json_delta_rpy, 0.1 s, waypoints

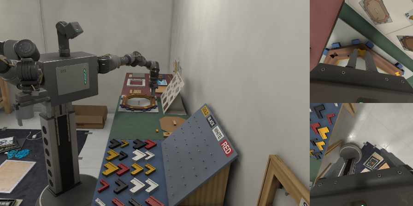R 449 -374 1171, 0 0 -100, 0 -100 0, 110. L 6 879 860, 0 0 -100, 92 -40 0, 23. Base. Camera 1445 -761 1643, -61 70 -37, 75 67 5

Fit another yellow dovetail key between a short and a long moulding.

{"right": {"position": {"x": -0.3, "y": 0.6, "z": 0.3}}, "left": {"position": {"x": 0.1, "y": 0.1, "z": -0.3}, "rotation": {"roll": -0.4, "pitch": 0.2, "yaw": -0.3}, "grip": 0.18}, "base": {"forward": -0.3, "left": -0.2, "turn_left": 0.0}}
